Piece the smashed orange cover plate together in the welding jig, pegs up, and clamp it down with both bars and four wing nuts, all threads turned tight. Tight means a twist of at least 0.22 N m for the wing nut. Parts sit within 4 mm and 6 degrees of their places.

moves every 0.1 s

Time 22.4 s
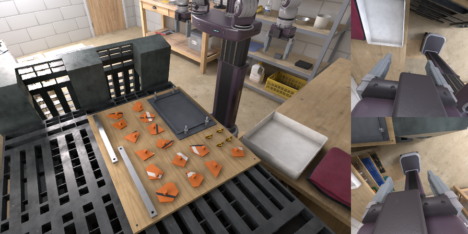C541 R508618575500600500441500581094e531510618 L615612484500600500441500581094e608510536

R502500500 L502501500
R502503500 L502504500
R502510499e494512496 L502511499e496509500
R502519499e495521497 L502519499e495518500
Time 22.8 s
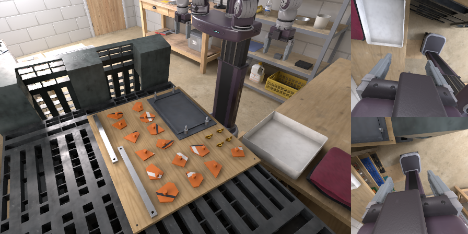C541 R508620575500600500441500581094e531511617 L615614484500600500441500581094e608511535

R503523500e495525498 L502524499e495522501
R502521500e495523498 L502522500e495520501
R502516500e495520499 L502517500e495517503
R502508500e496512499
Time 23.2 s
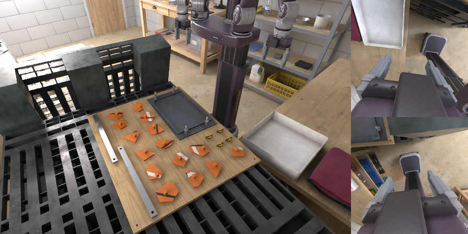C541 R508629575500600500441500581094e531520618 L615623484500600500441500581094e608520536

hold
hold
hold
hold
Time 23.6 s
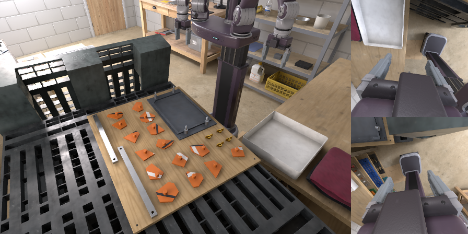C541 R508629575500600500441500581094e531521618 L615623484500600500441500581094e608521536

hold
B502501506
B505503517
B509505530
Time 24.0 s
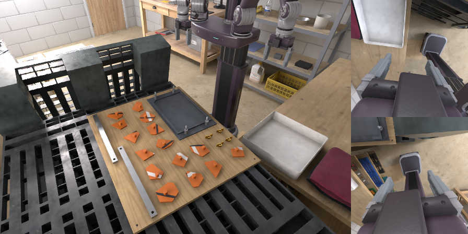C541 R509629572500600500439500579094e531521616 L619623485500600500438500579094e609521536

B512506542
B515508553
B517510562
B520511569
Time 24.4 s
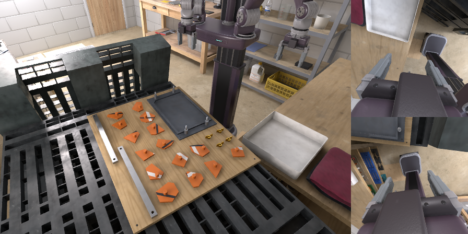C541 R515629553500600500427500568094e529521601 L637623484500600500426500568094e619521534

B521512575
B522513579
B522513580
B522513578
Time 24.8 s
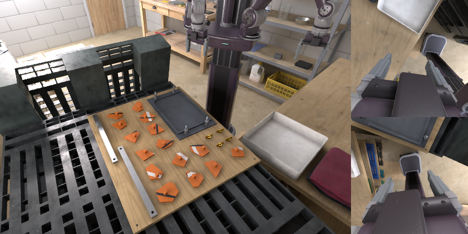C541 R528629529500600500413500549094e531521580 L663623490500600500413500549094e634521534

B521512574
B519511569
B517510562
B515509553
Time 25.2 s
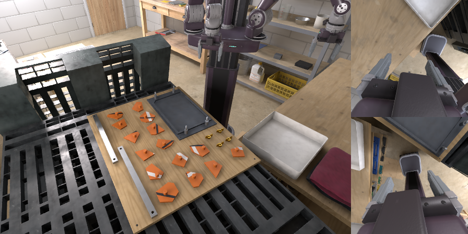C541 R544629511500600500405500531094e537521561 L684623500500600500405500531094e646521537

B512507543
R502500501 B509504531
B505502518
B503501508
